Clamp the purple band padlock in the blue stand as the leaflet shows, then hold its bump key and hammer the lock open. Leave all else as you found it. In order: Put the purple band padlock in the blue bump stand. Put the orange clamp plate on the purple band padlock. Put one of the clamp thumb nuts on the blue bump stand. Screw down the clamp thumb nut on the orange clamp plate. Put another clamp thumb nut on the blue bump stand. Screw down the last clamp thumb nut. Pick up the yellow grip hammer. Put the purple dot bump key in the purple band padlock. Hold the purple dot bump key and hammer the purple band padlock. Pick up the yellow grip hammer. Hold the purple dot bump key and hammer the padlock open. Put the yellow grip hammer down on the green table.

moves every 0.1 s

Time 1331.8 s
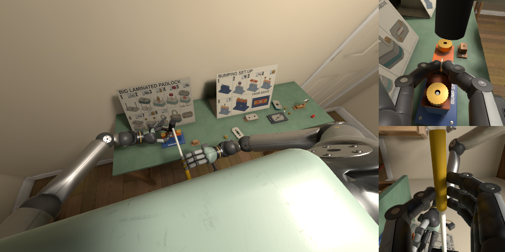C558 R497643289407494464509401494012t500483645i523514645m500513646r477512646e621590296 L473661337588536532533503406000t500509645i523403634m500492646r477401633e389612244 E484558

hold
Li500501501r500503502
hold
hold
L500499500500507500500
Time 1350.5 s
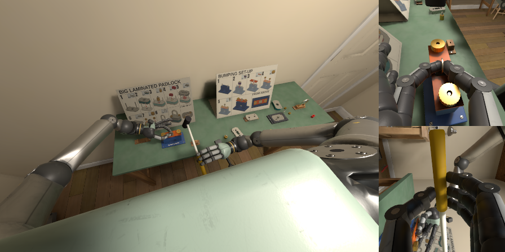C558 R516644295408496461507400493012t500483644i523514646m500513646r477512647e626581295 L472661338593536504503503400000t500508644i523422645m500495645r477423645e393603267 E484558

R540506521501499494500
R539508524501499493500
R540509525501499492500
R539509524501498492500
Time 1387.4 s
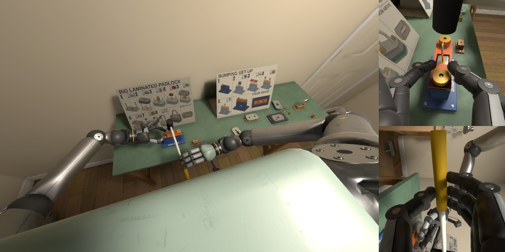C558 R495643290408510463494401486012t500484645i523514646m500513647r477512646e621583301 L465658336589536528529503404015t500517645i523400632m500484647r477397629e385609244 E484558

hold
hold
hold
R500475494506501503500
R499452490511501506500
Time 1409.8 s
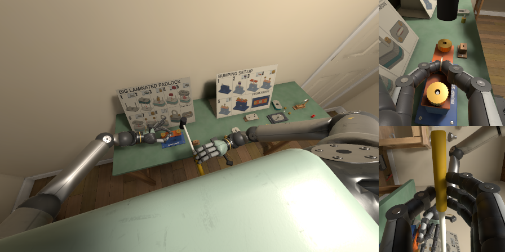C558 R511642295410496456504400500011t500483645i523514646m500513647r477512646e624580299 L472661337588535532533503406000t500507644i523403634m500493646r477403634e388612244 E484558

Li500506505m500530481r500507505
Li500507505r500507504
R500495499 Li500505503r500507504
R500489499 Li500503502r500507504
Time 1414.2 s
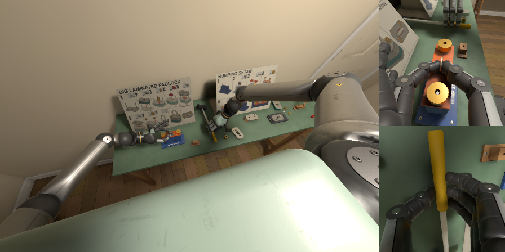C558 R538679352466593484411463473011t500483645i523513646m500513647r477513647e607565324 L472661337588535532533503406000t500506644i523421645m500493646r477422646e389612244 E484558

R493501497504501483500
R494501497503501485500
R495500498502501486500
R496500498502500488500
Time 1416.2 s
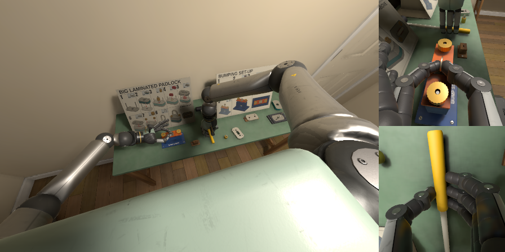C558 R534682351515599495403513478011t500484645i523513646m500513647r477513646e580566337 L473661337588535532533503406000t500506644i523421645m500493646r477422646e389612244 E484558

hold
Rt500512496i500496499m500492497r500493498
R500500499t500501500i500499500m500499500r500499500
Rt500499500i500501500m500501500r500501500
hold
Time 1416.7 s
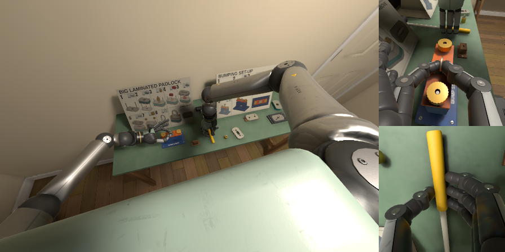C558 R534682351515599496403513478015t500481646i523514646m500514647r477514646e580566337 L473661337588535532533503406000t500506644i523421645m500493646r477422646e389612244 E484558

Rt500500499i500502500m500501499r500502500 Lt500480489i500501500m500531480
Rt500500499i500502500m500501500r500502500
Rt500496499i500505500m500505500r500506500
Rt500492499i500508500m500509500r500512501
Rr500513501
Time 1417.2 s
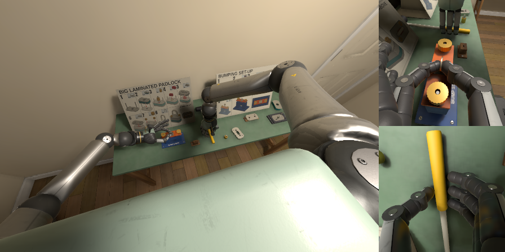C558 R534682351515599496403513478022t500478645i523519646m500518646r477517645e580566337 L473661337588535532533503406000t500507644i523422645m500493646r477422646e389612244 E484558

Rt500496500i500505500m500507500r500513501
Rr500511502
Rm500502500r500510502
hold
hold
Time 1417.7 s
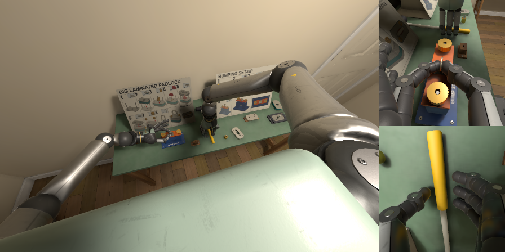C558 R534681351515599496403513478033t500474645i523524646m500525646r477524645e580566337 L472661337588535532533503406000t500506644i523422645m500493646r477422646e389612244 E484558

R500497499m500499500r500508503
R500492499
R500491499
R500494499r500496499
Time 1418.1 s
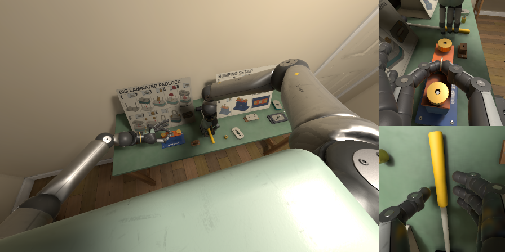C558 R534679351515599496403513478032t500474645i523524646m500524646r477531648e581564337 L473661337588535532533503406000t500507644i523422645m500493646r477422646e389612244 E484558

Rr500493499
hold
hold
R500499499501499502500t500503500i500498500m500498500r500497499
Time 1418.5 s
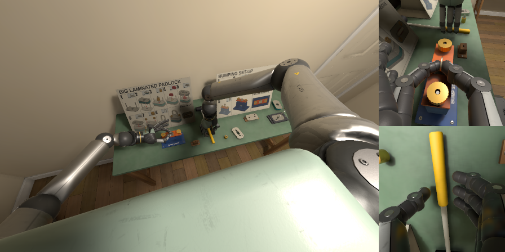C558 R534679351514599496403513478032t500474645i523524646m500524646r477525647e581564337 L473661337588535532533503406000t500507644i523422645m500493646r477422646e389612244 E484558

R501500499502499504500t500501500i500500501m500499500
R502501499503499505500t500506499i500497500m500497500r500496499
R502501498504499506500t500502500i500499500m500499500r500498500
R501501498504499506500t500504499i500497499m500498500r500498500
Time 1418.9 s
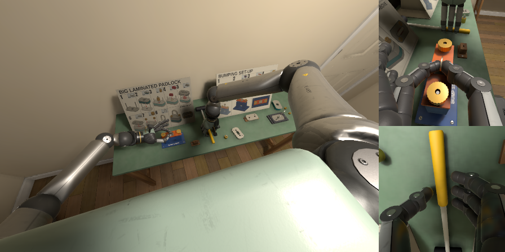C558 R535679351506600501403506477026t500478644i523522646m500522646r477522646e587564335 L473661337588535532533503406000t500507644i523422645m500493646r477422646e389612244 E484558

R502501499503499506500t500499500i500499500m500500501
R501501499503499505500
R501502499503499504500t500499501
R501505499i500501500m500500499
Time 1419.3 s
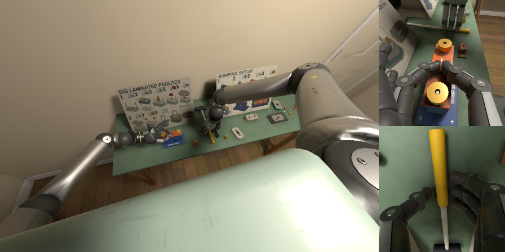C558 R535681351500600504403501475027t500477645i523521646m500522647r477521646e593564332 L472661337588535532533503406000t500507644i523422645m500493646r477422646e389612244 E484558

R501507499501500501500m500500499
hold
R500501499
hold
R500501499500500500500
Rt500502500i500500501m500499500
Rt500505500i500497501m500496501r500496501
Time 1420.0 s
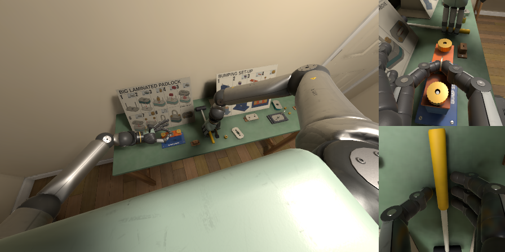C558 R535682352499600505403500475026t500477645i523521646m500521646r477521646e593565332 L472661337588535532533503406000t500506644i523422645m500493646r477422646e389612244 E484558

Ri500496501
Rt500505500m500495500r500495500
R501501499t500505500i500495500m500494500r500494500
Rt500505500i500495500m500494500r500494500
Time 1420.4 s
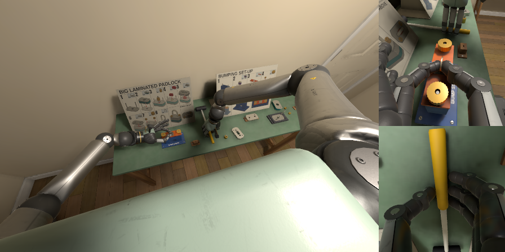C558 R535682351499600504403500475016t500482645i523519647m500516647r477516647e593565332 L473661337588535532533503406000t500507644i523422645m500493646r477422646e389612244 E484558

R502501499t500501500i500495500m500497500r500498500
Ri500495500m500499499r500500499
Rt500506498i500498499m500495498r500496498
Rt500515494i500494498m500491497r500491497
Rt500523489i500490496m500487495r500487495
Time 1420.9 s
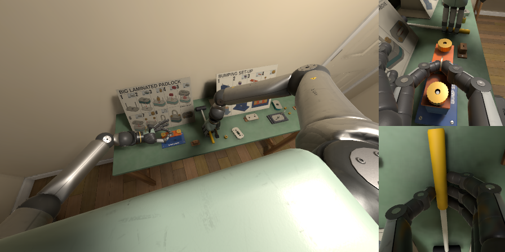C558 R535682352499600505403500475013t500483645i523515646m500515647r477515647e593565332 L473661337588535532533503406000t500507644i523422645m500493646r477422646e389612244 E484558

Rt500524488i500489496m500486495r500486495
hold
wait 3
R502498499499500503500
R502496500498500507500
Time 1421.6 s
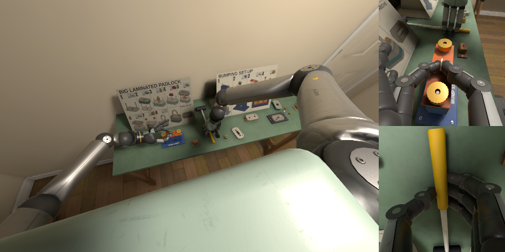C558 R536682351496600503403497475012t500485645i523515646m500514647r477514647e595565331 L473661337588535532533503406000t500507644i523422645m500493646r477422646e389612244 E484558

R503495501498499510500
R504496500498499513500
R505496500497500516500
R505496501497500518500e526499482
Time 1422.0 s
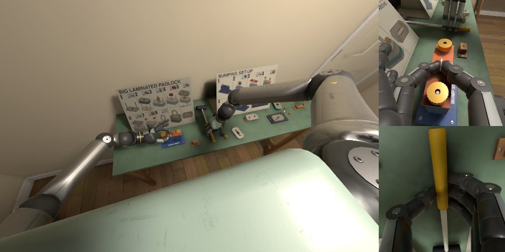C558 R536680352475597499406476475012t500485644i523515646m500514647r477514647e605565325 L472661337588535532533503406000t500507644i523422645m500493646r477422646e389612244 E484558

R506496501497499519500e524498482
R506496500496499519500
R507496501495499520500
R506495502495500520500
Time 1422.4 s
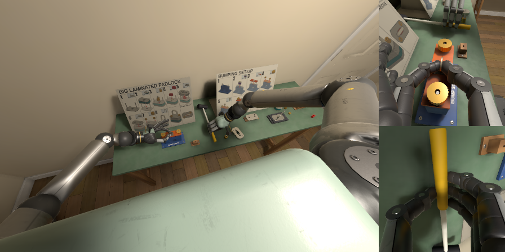C558 R539679353449586492418449476012t500485644i523515646m500514647r477514647e614565317 L472661337588535532533503406000t500507644i523422645m500493646r477422646e388612244 E484558

R507495501495500519500
R507495500495499519500
R507494501493499519500
R507493501492500518500
